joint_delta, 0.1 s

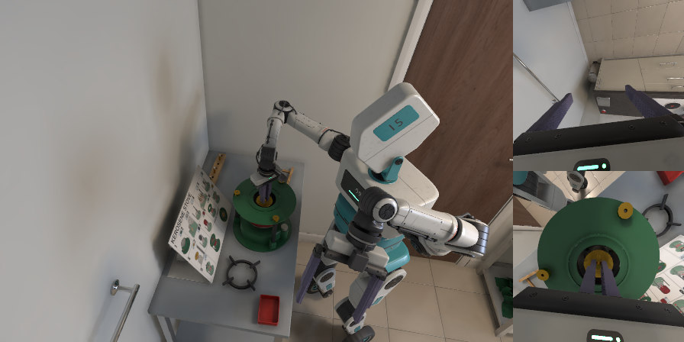R joints 103 71 -98 125 96 -91 134, 362 -296 209, 0 0 -100, 99 16 0, 12. L joints 156 26 -132 60 -66 93 -108, 551 341 618, 48 28 -83, -76 60 -24, 128. Torso joints 390. Base. Camera 878 569 1398, -33 -62 -71, -90 44 4

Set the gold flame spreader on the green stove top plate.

R524485524482534465500488 B500500500
